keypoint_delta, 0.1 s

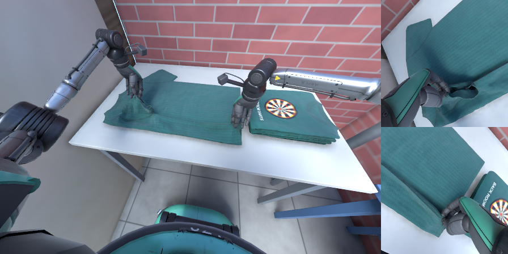R 172 412 315, -10 84 -53, 14 54 83, 0, tips 13 49 120, 21 58 126, 2 57 125, -13 51 122, -28 53 109. L -255 371 457, -9 83 -55, -14 -56 -82, 0, tips 13 -55 118, 23 -55 125, 4 -60 127, -12 -50 122, -28 -51 109. Base. Head 10 45. Camera 1272, -2 80 60, 100 2 0

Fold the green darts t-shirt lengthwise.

R501507506500499498500499498t507530480i498474488m502487494r500500500l500500500 L503516512500498499500499499t507476484i496523488m501518491r500500500l500500500 B500500500
